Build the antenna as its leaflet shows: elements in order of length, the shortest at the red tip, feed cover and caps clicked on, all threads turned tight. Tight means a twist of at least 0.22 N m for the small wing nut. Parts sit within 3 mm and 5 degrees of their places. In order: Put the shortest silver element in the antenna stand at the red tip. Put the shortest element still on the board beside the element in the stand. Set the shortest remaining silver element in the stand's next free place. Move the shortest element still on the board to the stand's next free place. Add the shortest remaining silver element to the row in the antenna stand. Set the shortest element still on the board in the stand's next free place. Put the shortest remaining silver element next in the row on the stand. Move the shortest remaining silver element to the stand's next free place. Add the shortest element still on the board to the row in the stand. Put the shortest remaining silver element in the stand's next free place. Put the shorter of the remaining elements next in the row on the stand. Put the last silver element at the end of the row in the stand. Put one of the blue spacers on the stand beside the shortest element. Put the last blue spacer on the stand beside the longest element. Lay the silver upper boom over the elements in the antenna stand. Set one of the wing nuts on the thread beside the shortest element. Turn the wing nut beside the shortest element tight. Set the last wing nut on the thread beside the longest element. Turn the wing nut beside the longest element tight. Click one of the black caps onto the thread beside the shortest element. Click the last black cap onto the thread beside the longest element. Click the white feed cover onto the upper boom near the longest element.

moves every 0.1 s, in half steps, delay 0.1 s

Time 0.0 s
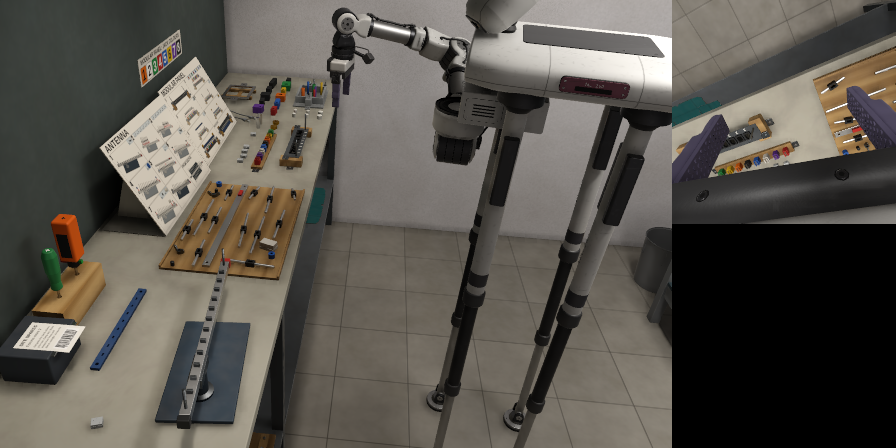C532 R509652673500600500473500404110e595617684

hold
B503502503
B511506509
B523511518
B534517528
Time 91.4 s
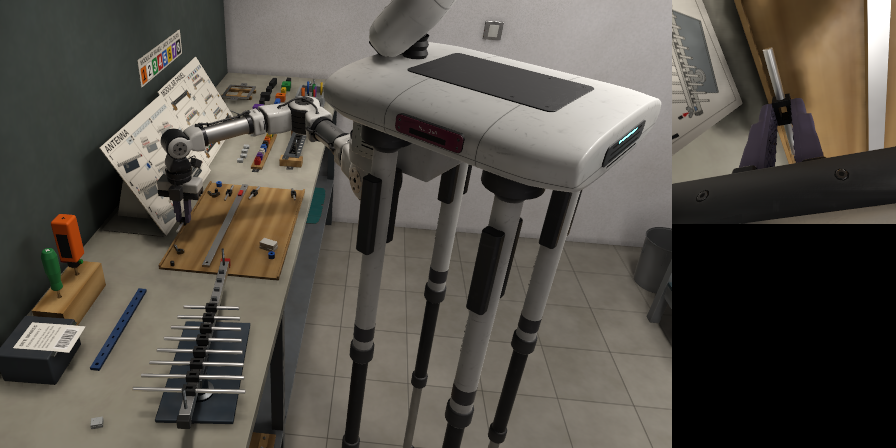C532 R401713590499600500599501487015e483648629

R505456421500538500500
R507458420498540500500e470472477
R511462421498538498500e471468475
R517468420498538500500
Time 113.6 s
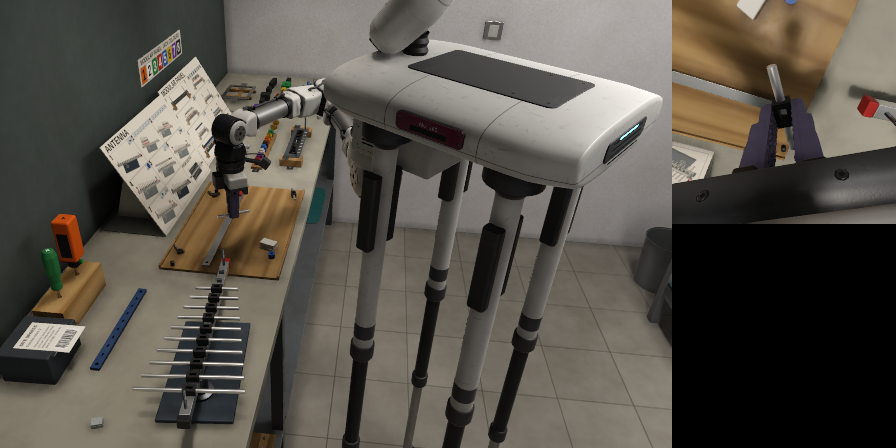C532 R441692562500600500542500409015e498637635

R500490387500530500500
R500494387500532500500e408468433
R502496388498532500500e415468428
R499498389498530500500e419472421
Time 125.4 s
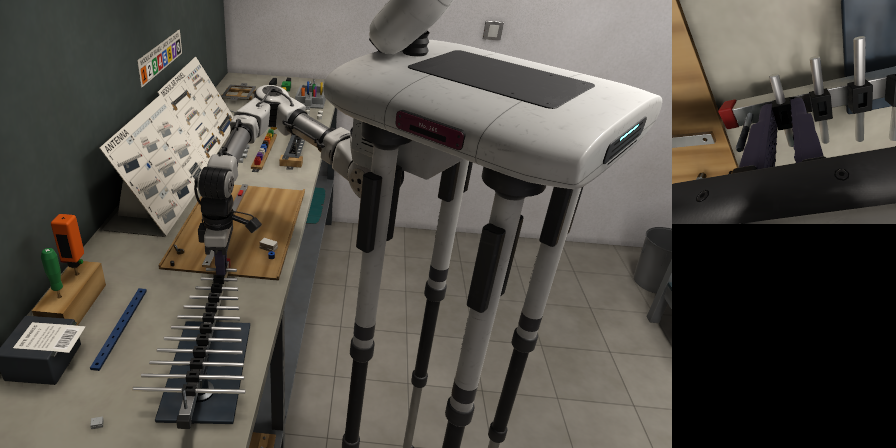C532 R440706522500600500501500400015e461635609

hold
R500502502500500500510
R500502502500500500507
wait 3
R500502500
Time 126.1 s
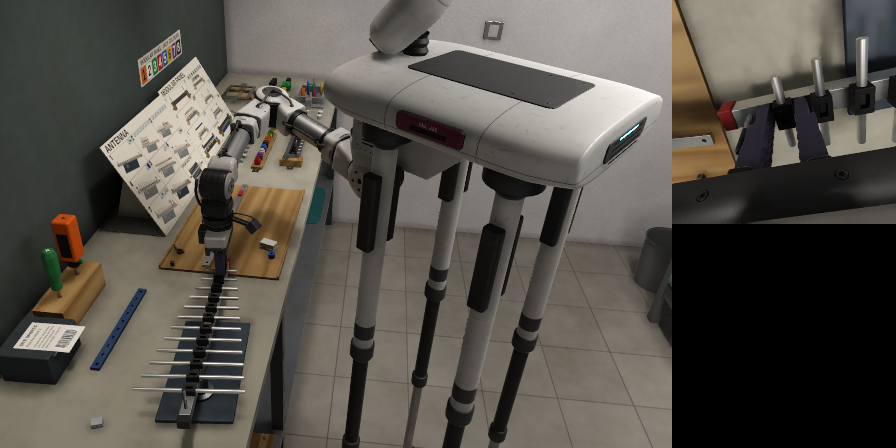C532 R440706523500600500501500400022e461635609

R500490500e502488498
R500474500e504480499
R499448506e513472507
R497424514e522466513
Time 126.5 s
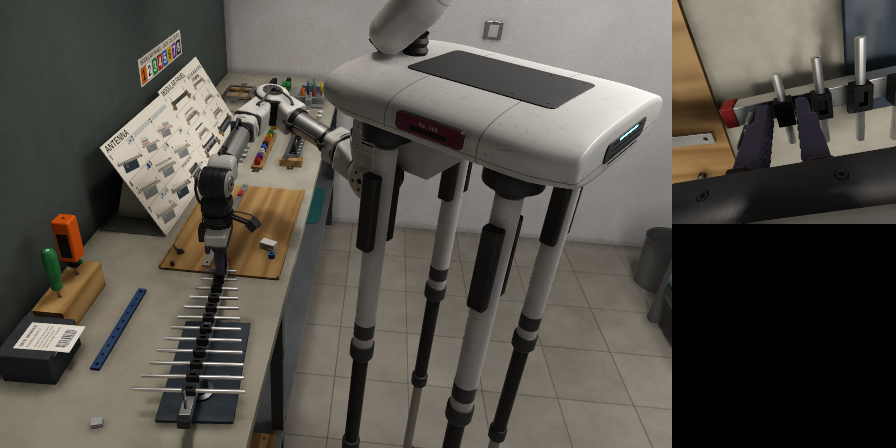C532 R440704523500600500501500400022e462633609

R493412531500502500506e536462524
R489412553
R484424572
R480442590500502498500
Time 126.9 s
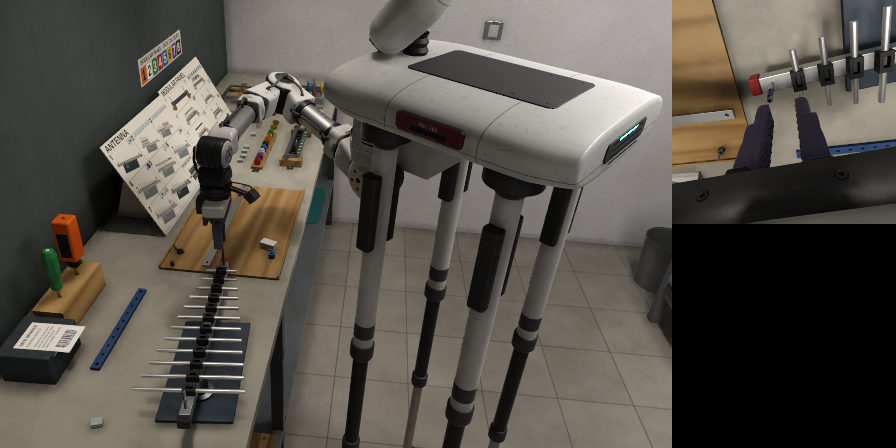C532 R439687529499600500500500400022e469626614

R478460600
R479474606500502500500e571506552
R477482607502502500500e568506545
R476490609502504500500e565512541
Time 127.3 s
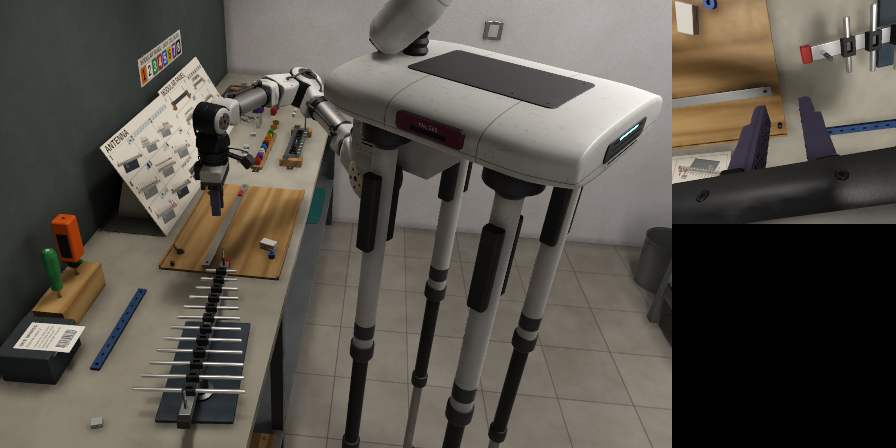C532 R435678549500600499499499400028e483626625

R476498609e558520535
R476504609e556522533
R477510607500502500500e551522528
R477516607e544522522
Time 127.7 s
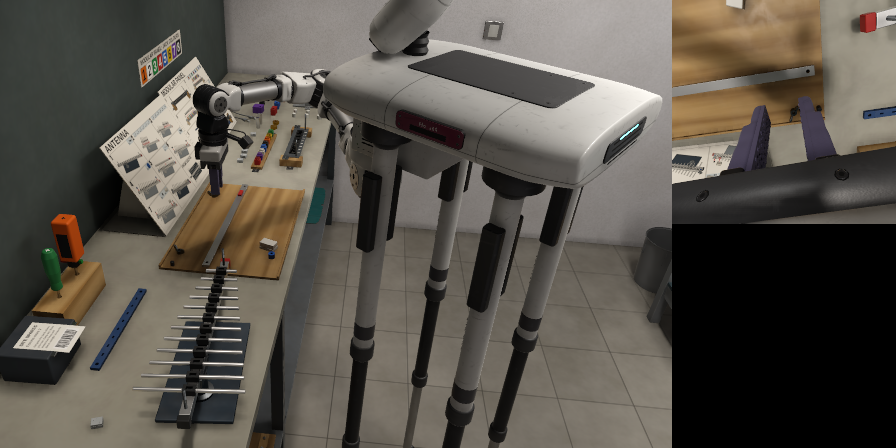C532 R430677572500600499497499400028e496630633

R477522607502504500500e541522519
R477526607e535522516
R477528606e526522512
R479532604502502500500e524524511
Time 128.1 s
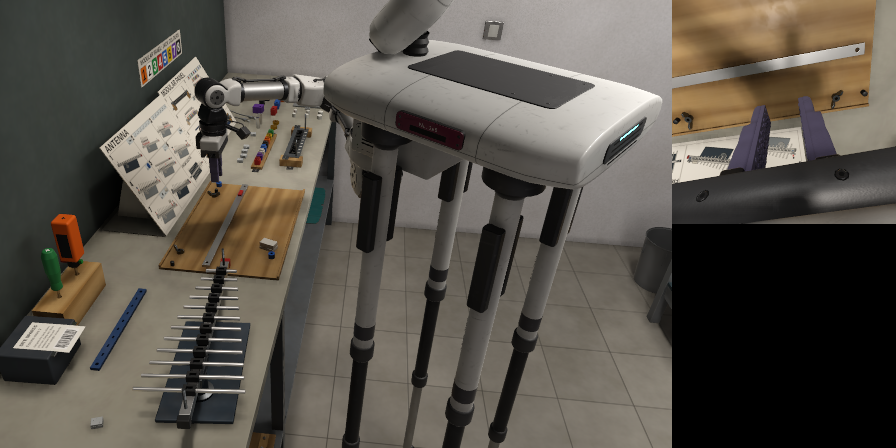C532 R426681594500600499495499400028e505635637

R479534604e520526511
R477536604500504500500e513524507
R476536601e505518503
R478538602
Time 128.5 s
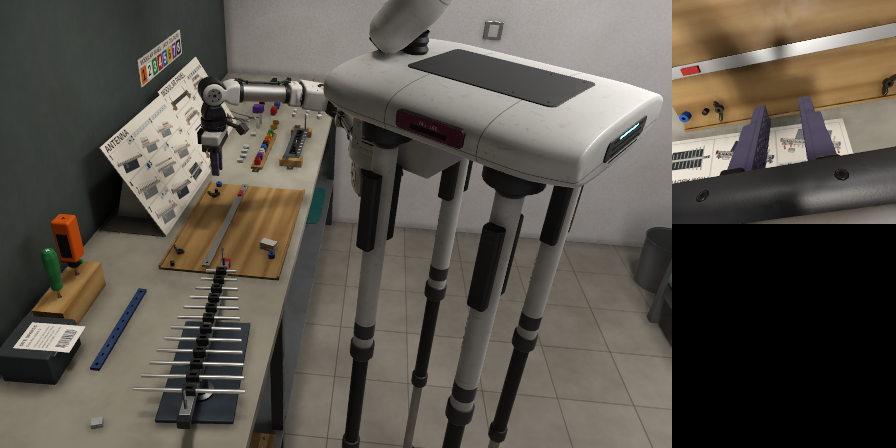C532 R422688616500600499494499400028e509640639

R477536604502502500500
R477536604
R476536601502502502500
R476536601502502502500e479514495
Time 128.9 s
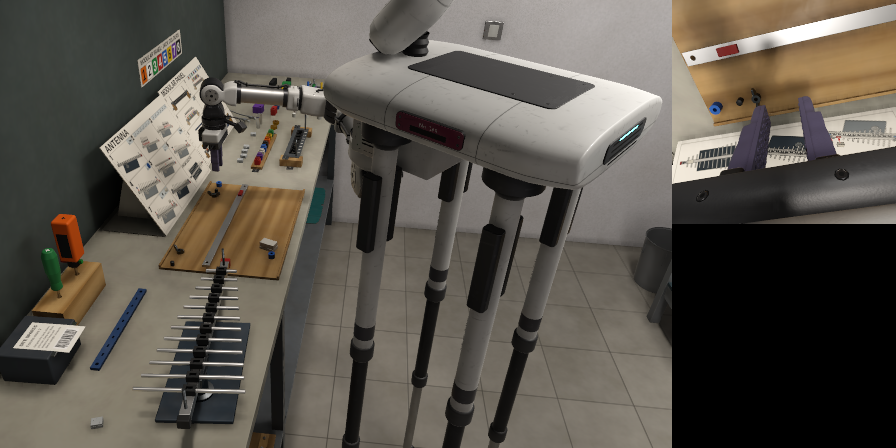C532 R418696638501600499492499400028e507645639

R478542600502504500500e473512492
R479548598
R481562580
R483576558
